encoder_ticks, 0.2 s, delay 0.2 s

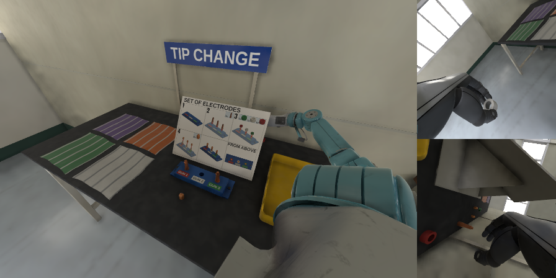R joints -24 54 58 69 112 -50 -131, 351 -773 143, 60 -62 -50, 75 66 8, 35, tips 15 22 124, 21 72 125, 4 72 125. L joints 45 72 -13 118 65 -90 36, 470 402 253, 0 0 -100, -99 -11 0, 21, tips 15 -28 124, 21 -65 125, 4 -64 125. Torso joints 297. Base. Head -49 37. Camera 129 -65 546, 52 -60 -61, -75 -66 0
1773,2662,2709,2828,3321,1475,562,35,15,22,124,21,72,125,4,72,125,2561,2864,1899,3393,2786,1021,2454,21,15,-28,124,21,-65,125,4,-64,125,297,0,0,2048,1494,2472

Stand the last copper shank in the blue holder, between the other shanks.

1874,2689,2599,2768,3319,1508,541,35,15,22,124,21,72,125,4,73,125,2560,2865,1899,3393,2786,1022,2455,6,16,-39,121,21,-60,124,4,-58,122,297,0,0,2048,1493,2472
